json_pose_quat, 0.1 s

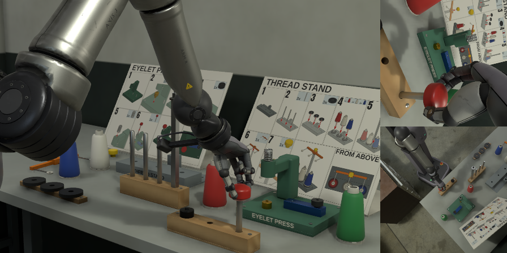R 476 -307 117, -4 -34 -94, 99 -10 0, 33, tips 13 15 104, 20 62 105, 5 61 105, -8 34 51. Base. Camera -547 -665 461, 89 40 -20, 41 -91 1
{"arm": {"position": [0.476, -0.307, 0.117], "rotation": [0.117, 0.731, 0.659, -0.130], "gripper": 0.033, "thumb": [0.013, 0.015, 0.104], "index": [0.020, 0.062, 0.105], "middle": [0.005, 0.061, 0.105], "ring": [-0.008, 0.034, 0.051]}, "base": [0.000, 0.000, 0.000]}

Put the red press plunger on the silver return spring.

{"arm": {"position": [0.475, -0.307, 0.117], "gripper": 0.019, "thumb": [0.015, 0.037, 0.098], "index": [0.019, 0.049, 0.102], "middle": [0.005, 0.049, 0.101], "ring": [-0.008, 0.034, 0.049]}}
